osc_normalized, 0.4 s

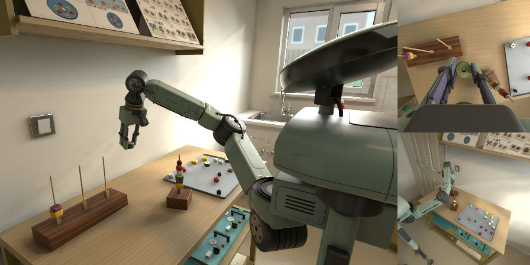R 815 -58 292, 33 -7 -94, -21 -98 0, 31. Base. Camera 128 550 574, 50 -82 -27, -85 -52 1

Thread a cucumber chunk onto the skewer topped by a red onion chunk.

[0.190, 0.549, 0.026, -0.014, -0.006, 0.124, 0.53, 0.000, 0.000, 0.000]
